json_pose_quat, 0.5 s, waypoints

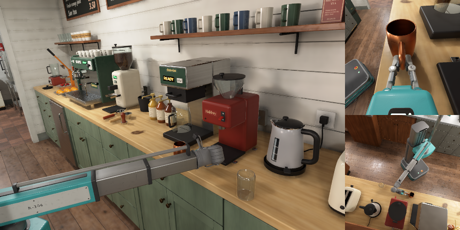R 512 -650 40, 67 66 -34, 71 -71 1, 10. Camera -547 -693 627, 94 9 -33, 7 -99 -7
{"arm": {"position": [0.512, -0.650, 0.040], "rotation": [0.216, -0.756, -0.315, -0.532], "gripper": 0.010}}

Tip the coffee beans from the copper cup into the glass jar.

{"arm": {"position": [0.512, -0.650, 0.069], "rotation": [0.214, -0.756, -0.314, -0.533], "gripper": 0.000}}
